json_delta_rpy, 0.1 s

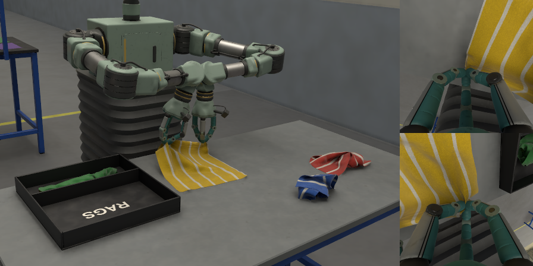R 338 -40 86, -11 -32 -94, -69 -66 31, 0, tips 0 -10 145, 6 2 145, -7 4 146. L 326 126 55, 0 0 -100, 74 -67 0, 0, tips 0 7 146, 6 -5 147, -6 -4 147. Base. Camera 1593 -843 655, -75 57 -34, 59 81 4

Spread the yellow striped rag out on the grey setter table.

{"right": {"position": {"x": 0.5, "y": 0.4, "z": -1.5}, "grip": 0.18}, "left": {"position": {"x": 0.0, "y": 0.4, "z": -1.1}, "grip": 0.23}}
